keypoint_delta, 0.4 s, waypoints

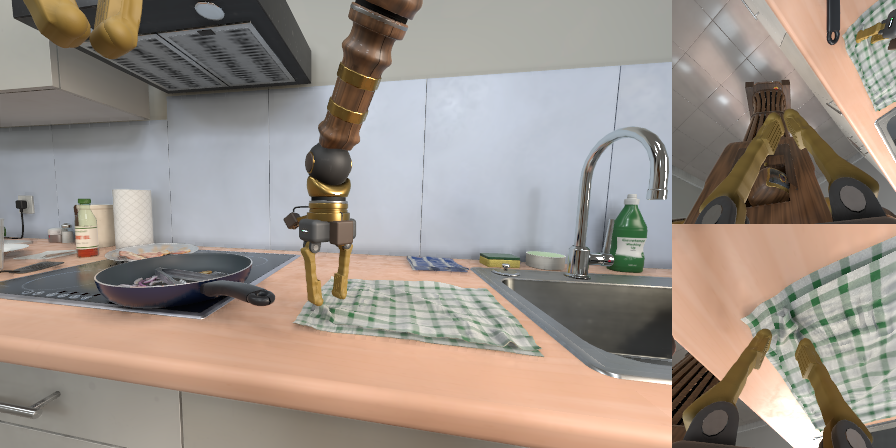R -12 152 435, 0 100 0, 79 0 61, 32. L -136 -94 155, 2 99 13, 58 -12 80, 3. Camera 1098, 0 9 100, 100 -1 0

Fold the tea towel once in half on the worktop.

R509508491489501523510501476 L500500500503499504498500496
